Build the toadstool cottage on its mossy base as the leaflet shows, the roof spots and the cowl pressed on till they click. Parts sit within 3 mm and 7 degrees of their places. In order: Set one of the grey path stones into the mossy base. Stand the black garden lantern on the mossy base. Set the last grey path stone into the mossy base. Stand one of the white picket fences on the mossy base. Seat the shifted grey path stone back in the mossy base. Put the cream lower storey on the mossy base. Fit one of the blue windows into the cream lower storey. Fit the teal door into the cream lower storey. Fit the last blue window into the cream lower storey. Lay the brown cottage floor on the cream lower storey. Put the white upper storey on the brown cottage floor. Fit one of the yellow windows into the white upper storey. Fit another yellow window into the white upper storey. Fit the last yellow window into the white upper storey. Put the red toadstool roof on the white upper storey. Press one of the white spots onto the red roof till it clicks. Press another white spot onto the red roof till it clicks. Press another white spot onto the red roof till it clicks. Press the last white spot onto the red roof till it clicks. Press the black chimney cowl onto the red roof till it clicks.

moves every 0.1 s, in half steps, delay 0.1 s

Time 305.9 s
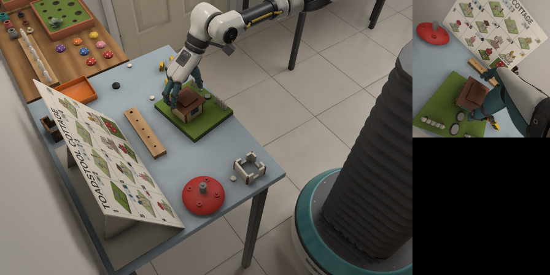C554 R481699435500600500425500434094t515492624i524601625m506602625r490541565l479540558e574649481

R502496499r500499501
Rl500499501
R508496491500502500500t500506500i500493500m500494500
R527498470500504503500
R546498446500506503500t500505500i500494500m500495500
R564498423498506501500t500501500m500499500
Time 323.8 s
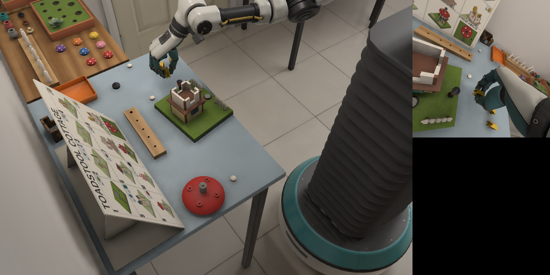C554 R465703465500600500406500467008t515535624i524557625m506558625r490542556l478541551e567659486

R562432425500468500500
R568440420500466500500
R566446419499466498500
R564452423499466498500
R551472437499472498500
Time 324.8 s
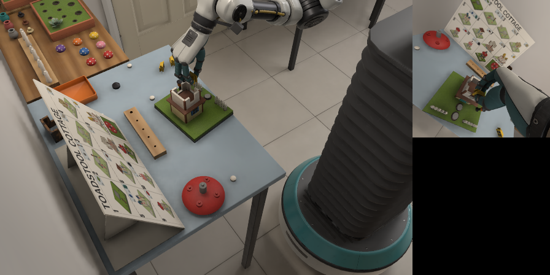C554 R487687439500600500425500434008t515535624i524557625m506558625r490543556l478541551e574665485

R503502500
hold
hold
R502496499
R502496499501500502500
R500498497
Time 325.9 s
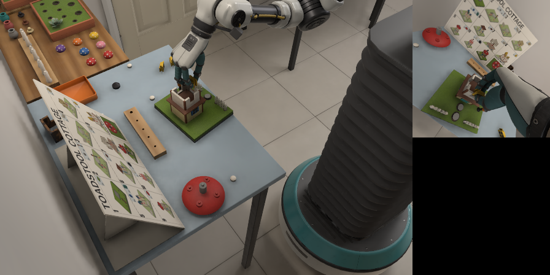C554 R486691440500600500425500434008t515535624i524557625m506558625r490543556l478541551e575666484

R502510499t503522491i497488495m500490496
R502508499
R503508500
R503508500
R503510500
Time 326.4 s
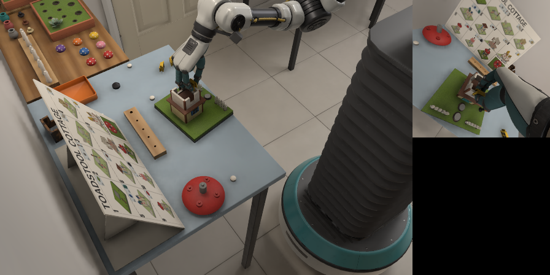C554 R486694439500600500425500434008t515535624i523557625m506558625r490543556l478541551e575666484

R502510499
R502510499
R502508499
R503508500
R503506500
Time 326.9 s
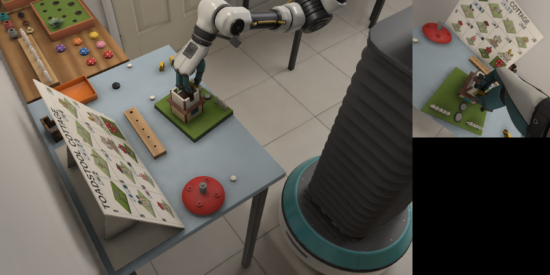C554 R486697439500600500425500434008t515535624i523557625m506558625r490543556l478541551e576667483

hold
hold
Rt502514495i499492497m499493497
Rt500503499i500498499m500498499
Rt500499500i500502500m500502500
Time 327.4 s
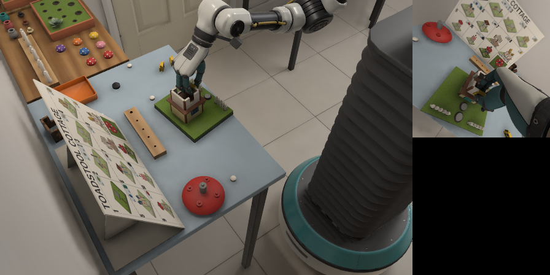C554 R486698440500600500425500434008t515534624i523558625m506558625r490543556l478541551e577667483

Rt500497500i500504500m500504500
Rt500494500i500507500m500507500r500500501l500500501
Rt500493500i500507500m500506500r500498504l500499504
Rt500497500i500504500r500499503l501497504
Rm500501500r500498506l500499504
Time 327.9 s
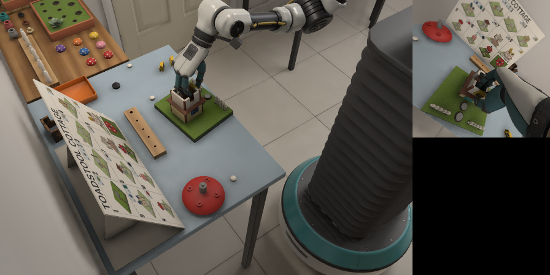C554 R486698440500600500425500434023t515527624i523565625m506565625r490542558l478541553e577667483

R503492497l500500503
R503484497i501500500r500500504l500500503
R502474499r500500502
R502466499r500500502l501500502
R497462505500504500500r500500502
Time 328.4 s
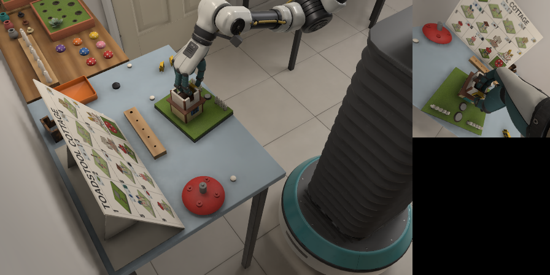C554 R486695439500600500425500434023t515528624i524566625m506566625r490540564l478539558e576667483

R488458523500512500500
R476462546500522500500r500500501l500500501
R464476566500532500500
R457496577500538500500
R454514582500540500500
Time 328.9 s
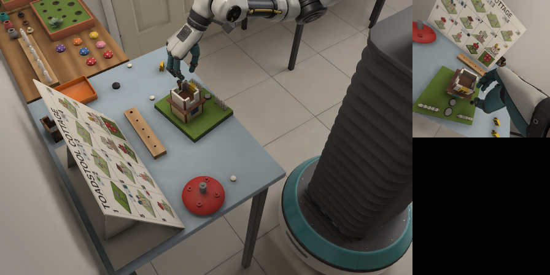C554 R481689449500600500415500447023t515528624i524566625m506566625r490540566l478539559e573663489

R454528585503540500500
R454538585503542500500
R456542581501542502500
R456546581501540502500
R456548581501540502500
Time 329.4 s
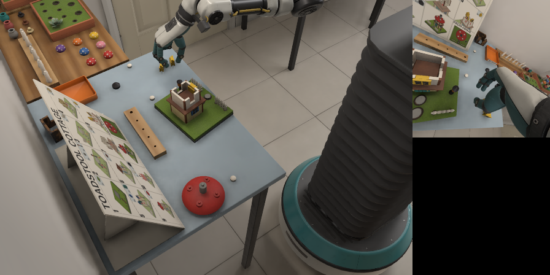C554 R469697469501600500402501478023t515528624i524566625m506566625r490540566l478539560e571660492

R456548578501538502500
R461548569501534502500
R473544551501526502500
R483536533501518502500
R494520515
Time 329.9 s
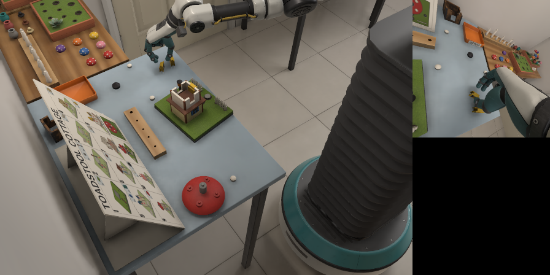C554 R459709486500600500400500506023t515528624i524566625m506566625r490540566l478539560e565656487

hold
R504498499
hold
hold
R502508499
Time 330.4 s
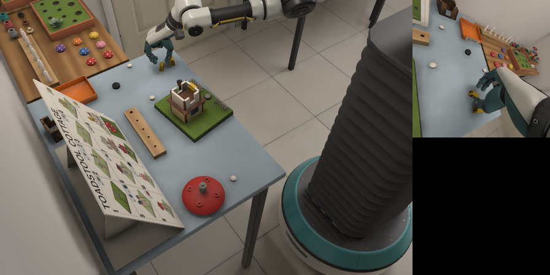C554 R459711488500600500400500508023t515528624i524566625m506566625r490540566l478539560e564656486

R500524497500498500500
R500534497
R500530497
R503518497
hold
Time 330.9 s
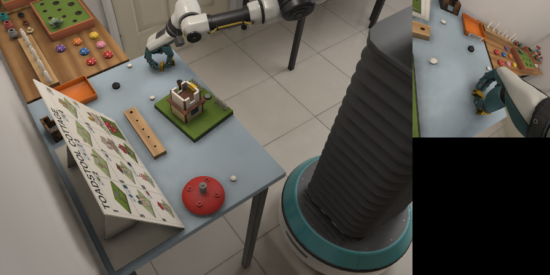C554 R458718487500600500400500507023t515528624i524566625m506566625r490540566l478539560e562655482

R504498499
hold
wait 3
R504494499
hold
hold
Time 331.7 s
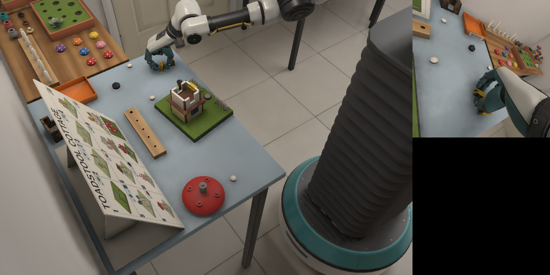C554 R458718487500600500400500507023t515528624i524566625m506566625r490540566l478539560e562655481

R504494499
hold
hold
R504494499498500501500t500503501i500495500m500495500
hold
R503496500t500504500i500495500m500495500
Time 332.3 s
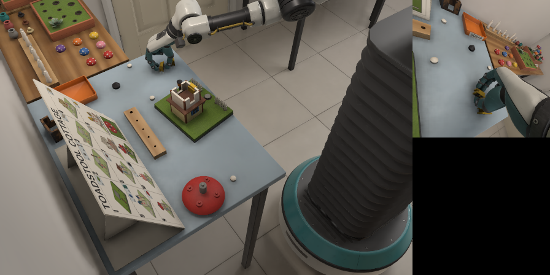C554 R458718487500600500400500507021t515528624i524565625m506565625r490540566l478539560e562655482

Rt500506500i500495500m500495500
Ri500495500m500495500
Rt500502500i500494500m500495500
Rt500506498i499497499m500498499
R504496499t501515495i498495498m500495497r500500498l501500498
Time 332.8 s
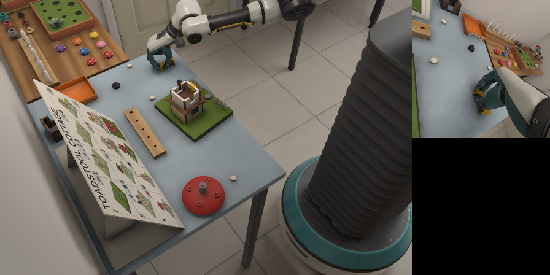C554 R458718487500600500400500507010t515532625i525557626m506557626r490540566l478539560e562655482

Rt503524491i498492496m499491495r500500497
Rt503523491i498490496m499489495r500500497l501500497
Rt503523491i498488495m499488494r500500497
Rr500500497l501500498
Rr500500497l501501498
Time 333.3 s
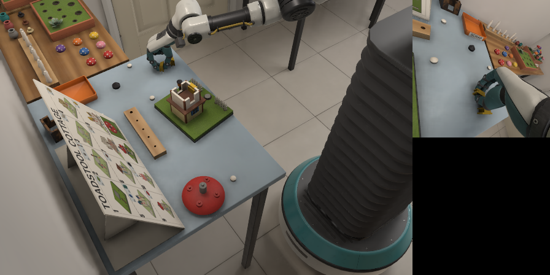C554 R458718487500600500400500507008t515535624i524557625m506558625r490540562l479540556e562655482

Rr500500497l500500498
Ri497489496l500500498
R504492499r500501497l500500498
R504486499
R506470492502504499500
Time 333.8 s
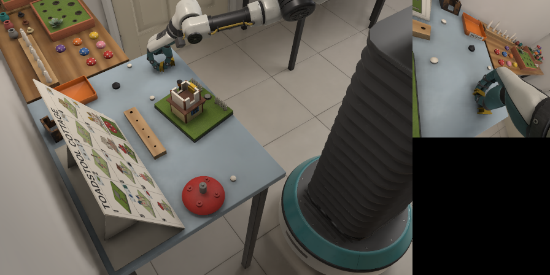C554 R458718487500600500400500507008t515535624i524558625m506558625r490541558l479540553e562655482

R514450476502510499500r500501499l500501499
R523432455500516500500
R533424436500524500500
R538422427499528498500r499501499l500501499
R540424420499532498500
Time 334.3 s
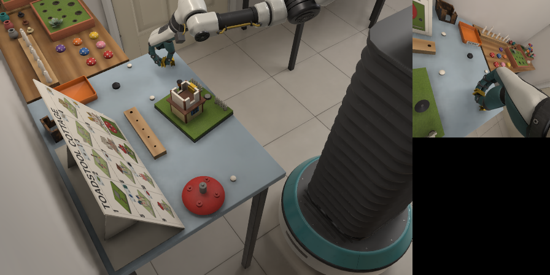C554 R463705478500600500402500519008t515535624i523558626m506558625r490542557l478541552e567659484

R540426417500532500500
R542432413502534499500
R544442409502534499500
R546452405499536498500
R546464405499536498500
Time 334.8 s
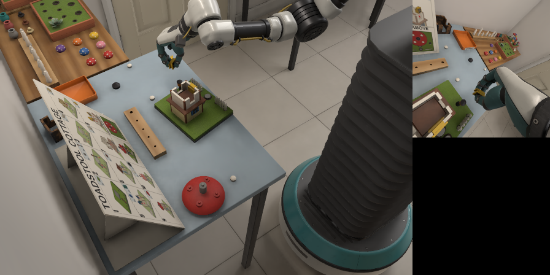C554 R471691460500600500410500543008t515535624i523558626m506558625r490542556l478542551e569664470

R547476403502538499500
R545486408502536499500
R544490412502534499500
R536494428500528500500
R529500442500522500500
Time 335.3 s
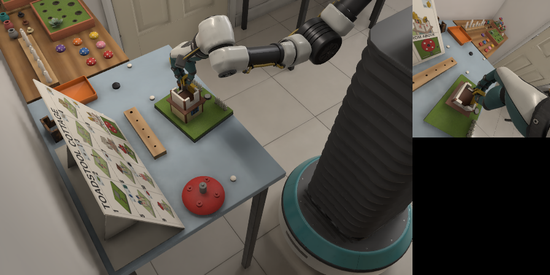C554 R483686436500600500429500570008t515535624i523558626m506558625r490542556l478542551e572663446

R521506462500514500500
R512514483
R505516496
hold
hold
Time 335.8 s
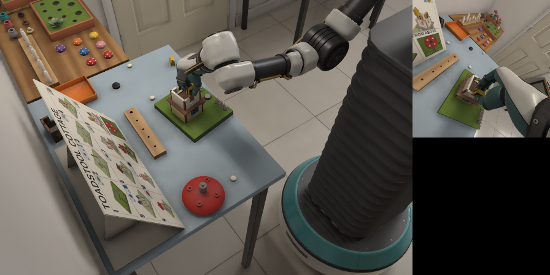C554 R486689429500600500435500576008t515535624i523558626m506558625r490542556l478542551e575662439

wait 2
R503496500
R501498502
R501504502500498500500
R501508502
R503510500
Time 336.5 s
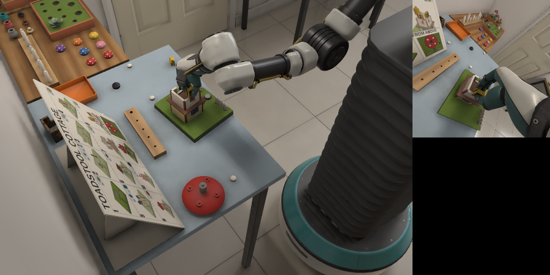C554 R486690430500600500434500575008t515535624i523558626m506558625r490542556l478542551e575662439

R503508500
R503508500
R503508500t502522492r500501500
R503508500
R502510499
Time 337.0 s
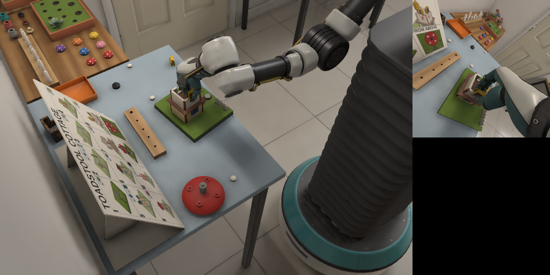C554 R486693430500600500434500575008t515535624i523558625m506558625r490543556l478542551e575663440

R503510497
R504508499
R503508500
R503510500
R503510500
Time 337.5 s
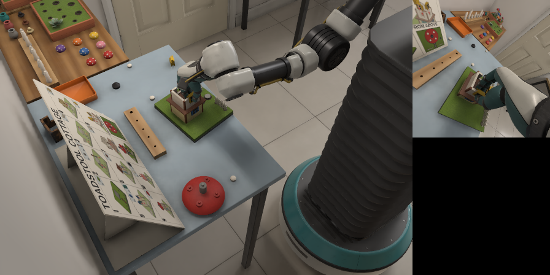C554 R486696430500600500434500575008t515535624i523557625m506558625r490543556l478542551e576664440

R503510500
R503506500
hold
hold
Rt501511496i499494498m500494497
R502500499t499500500i500499500m500499500
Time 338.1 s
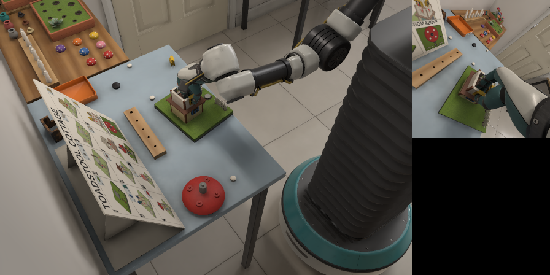C554 R486698430500600500434500575008t515535624i523557625m506558625r490543556l478542551e576664440

Rt500498500i500502500m500502500
Rt500497500i500505500m500505500
Rt501494500i500508500m500508500r500499502l500499501
Rr500500504l500500503
Rt501497500r500499504l500499503
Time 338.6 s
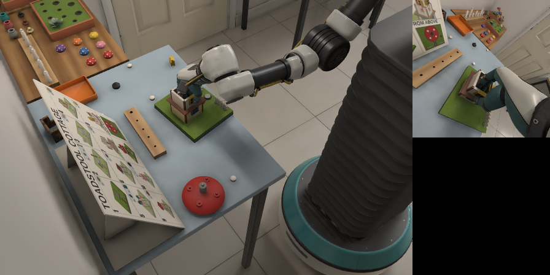C554 R486698430500600500434500575017t514530624i523562625m507563625r490543557l478542551e576664440

Rm500501500l501498506
R504490499t500501500r500497504
R503482500r500498504l500500503
R503472500l500500502
R502464499r500500502
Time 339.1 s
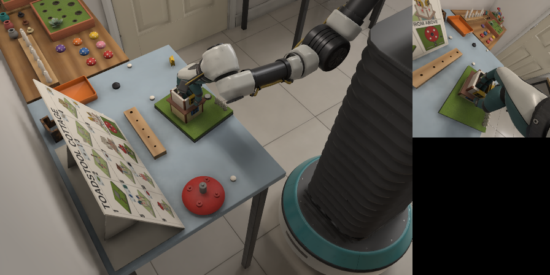C554 R486697430500600500434500575023t515528625i524566626m506566625r490540563l478540558e576664440

R499460508500496500500r500500502
R495458525500486500500l501500501
R488464549500476500500
R484478562500468500500
R482492572500464500500
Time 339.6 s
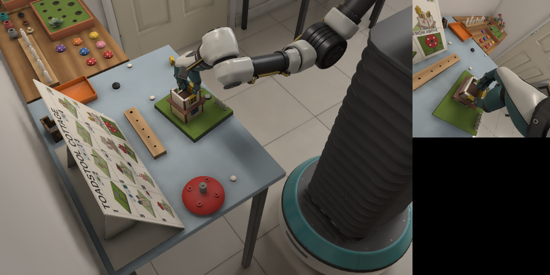C554 R484689434500600500428500570023t515528625i524566626m506566625r490540566l479539560e575664444

R480498573498462501500
R480506573498462501500
R480512573501462502500
R483518574501462502500
R482524575500462500500
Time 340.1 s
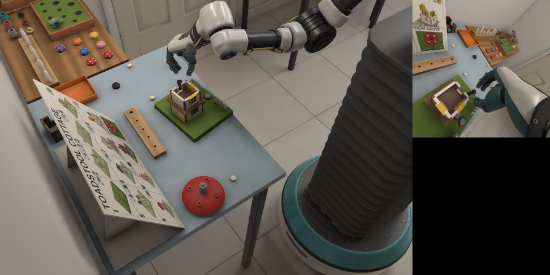C554 R479690452500600500410500544023t515528625i524566626m506566625r490540566l479539560e574668465

R482528575498462501500
R480530576498462501500
R480530573498462501500
R482530572500464500500
R482532572500462500500
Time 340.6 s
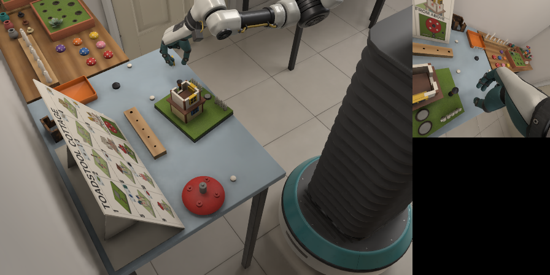C554 R474698470500600500401500513023t515528625i524566626m506566625r490540566l479539560e575664489

R480532573500462500500
R482530572498464501500
R483528567498466501500
R486528556500472503500
R489530540500478503500
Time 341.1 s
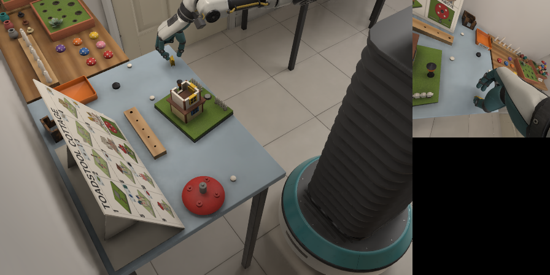C554 R469706488501600500402501483023t515528625i524566626m506566625r490540566l479539560e573656502

R497526521500488500500
R499512508500494500500
R503500500
hold
hold
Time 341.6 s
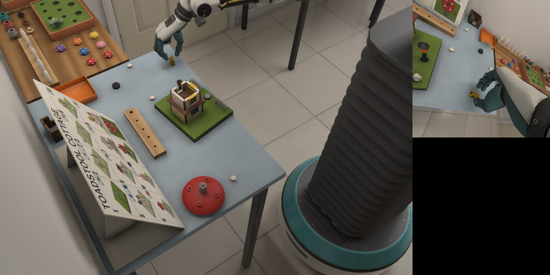C554 R467711494500600500404500472023t515528625i524566626m506566625r490540566l479539560e570654502

R502512499
R500528500
R502536499
R502526499
R503514497
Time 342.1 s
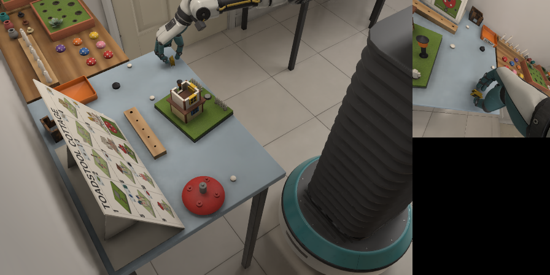C554 R467716494500600500404500472023t515528625i524566626m506566625r490540566l479539560e569655499

hold
hold
hold
R503496500503500500500t500506500i500494500m500495500
hold
Rt500506500i500494500m500495500
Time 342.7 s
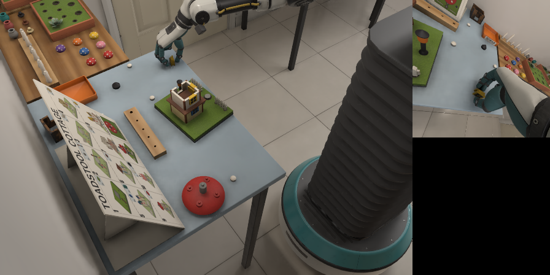C554 R467718494500600500404500472021t515529625i524565626m506565625r490540566l479539560e569655498

Rt500505500i500494500m500494500
Rt500505500i500494500
Rt500504499i500497499m500498499
Rt501514495i499494497m499495497r500501498l500500498
Rt502522491i498491496m499492495r500500497
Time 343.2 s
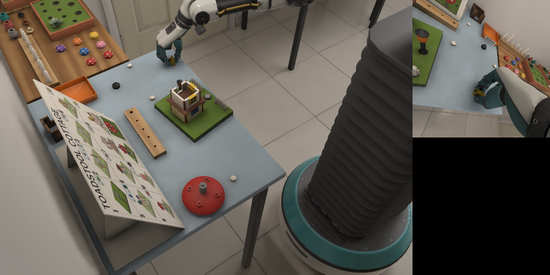C554 R467718494500600501404500472010t515533625i524558626m507559626r490540566l479539560e569655498

Rt503524490i497489496m499490495r500500497l501500497
Ri497487496m499489495r500500497
Ri498487495r500500497l501501498
Rr500500497l500500498
hold
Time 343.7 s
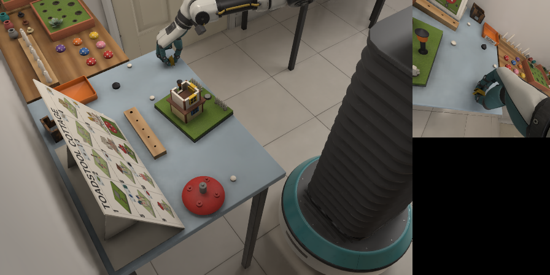C554 R467718494500600501404500472008t515536624i524558626m505559625r490540562l479540556e569655498

Rm500489495r500501497l500500498
hold
R503492497r500501498l500501498
R503486497498500501500
R511474494498494501500r500501498l500501498
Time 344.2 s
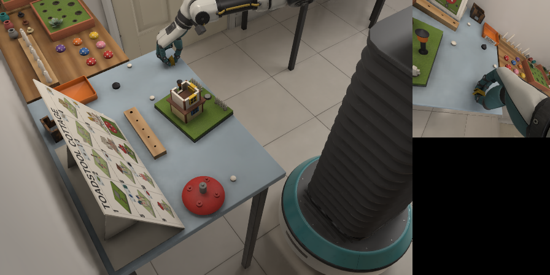C554 R467718494500600501404500472008t515536624i524558626m506559625r490541558l478541553e569655498

R522458482498484501500
R537452469500472500500
R548454458500464500500r499502499l500501499
R557462453499458498500
R557466450499458498500
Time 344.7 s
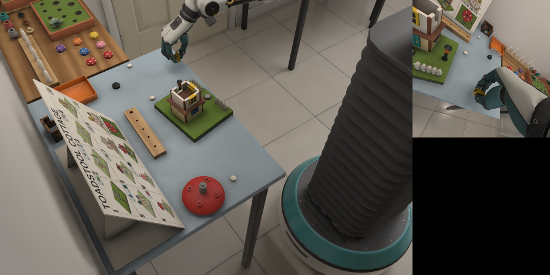C554 R472710489499600501409500458008t515536624i524558626m506559625r490542556l478542551e574654507

R556468451499458498500
R554468450500458500500
R554468450500456500500
R554468450499456498500
R554466450497456500500
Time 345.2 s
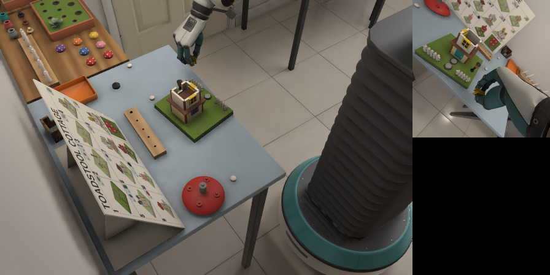C554 R485703477499600501430500429008t515536624i524558626m506559625r489543555l478542551e578650517

R554466450499458498500
R554468450500458500500
R554468450499458498500
R554468450499458498500
R554466450499458498500
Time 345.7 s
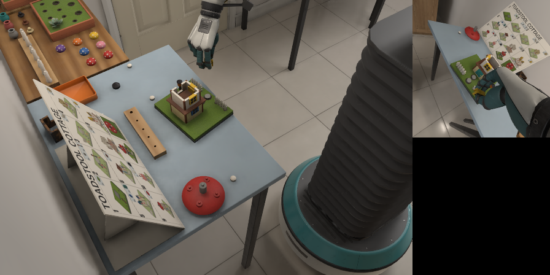C554 R499696464500600500462500407008t515536624i524558626m506559625r489543555l478542551e579645521

R554466450500456500500
R554466450500456500500
R553468451500458500500i497487494
R550470453499462498500
R544474459499466498500
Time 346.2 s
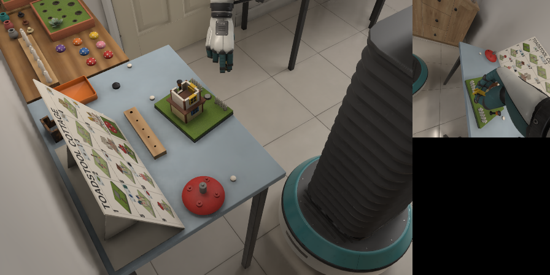C554 R512688452499600500497500400008t515536624i524558625m506559625r489543555l478542551e578646519

R534480466500472500500
R523486478500482500500
R511492488500492500500
R505494496
hold
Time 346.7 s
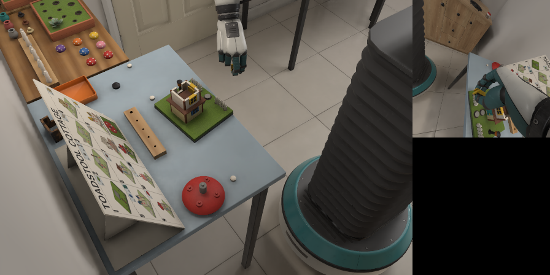C554 R518685447499600500514500401008t515536624i524558625m506559625r489543555l478542551e577650515

hold
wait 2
R500498497
R500500497
hold
hold
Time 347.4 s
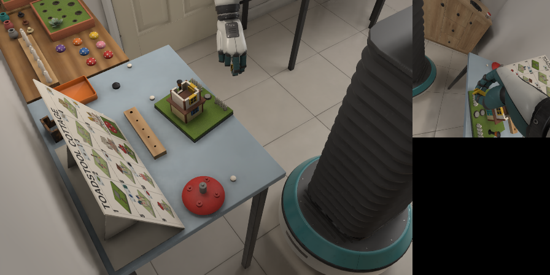C554 R518685447500600500514500401008t515536624i524558625m506559625r489543555l478542551e576650514

hold
B500499501
B499495505
B499489511
B498483516
B498477522
